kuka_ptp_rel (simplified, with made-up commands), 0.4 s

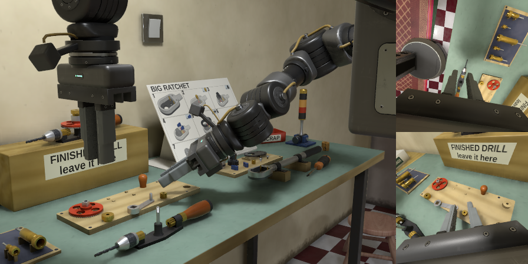R joints 75 18 -113 106 -5 -51 -82, 571 38 761, 65 51 -57, 62 -78 1, 25. L joints 116 45 -115 128 -74 10 81, 441 295 888, -1 0 -100, 100 2 -1, 22. Torso joints 634. Camera -28 627 1033, 64 -74 -20, -76 -65 0

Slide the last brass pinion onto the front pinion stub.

R: PTP_REL {A1 -0.22, A2 0.08, A3 -0.19, A4 -0.04, A5 0.57, A6 0.01, A7 -0.47}
L: GRIP(22.3)
